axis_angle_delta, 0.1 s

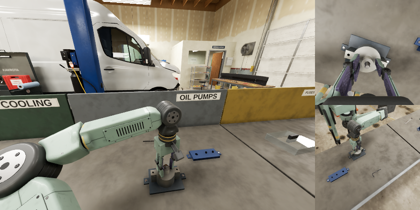R 553 -107 72, 0 0 -100, 27 -96 0, 42. Base. Camera 248 -16 465, 92 -16 -35, -17 -98 0

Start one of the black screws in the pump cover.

position: 0.0 0.0 0.5; rotation: -0.01 0.00 1.00 0.2
base: 0.0 0.0 0.0
